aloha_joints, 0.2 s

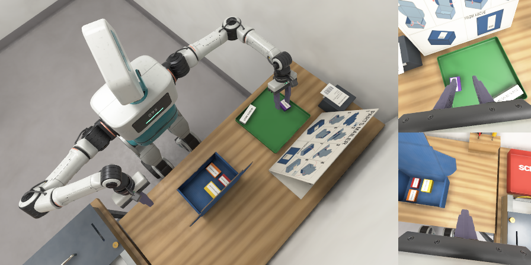R joints 138 66 -106 127 -75 92 62, 390 -267 198, 34 -1 -94, -4 -100 -1, 0. L joints 110 82 -102 92 -86 78 -3, 491 496 88, 33 -8 -94, -22 -98 1, 49. Torso joints 285. Base. Camera 655 -131 1212, -30 20 -93, 72 69 -8
[1.926, 1.431, -1.777, 1.598, -1.494, 1.369, -0.052, 0.38, 2.408, 1.148, -1.842, 2.223, -1.310, 1.600, 1.089, 0.00, 0.285, 0.000, 0.000, 0.000]

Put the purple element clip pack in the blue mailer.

[1.898, 1.432, -1.766, 1.478, -1.476, 1.358, -0.191, 0.38, 2.409, 1.148, -1.842, 2.223, -1.311, 1.600, 1.089, 0.00, 0.285, 0.000, 0.000, 0.000]
